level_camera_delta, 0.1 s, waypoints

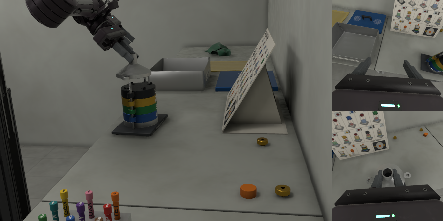R -118 209 1249, 68 69 -25, -34 0 -94, 27. L -158 201 1599, 71 70 -6, -9 0 -100, 95. Base. Camera 438, -2 30 95, 100 5 0

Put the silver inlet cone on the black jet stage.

R510500497500500500494 L500500500500501501500 B500499500
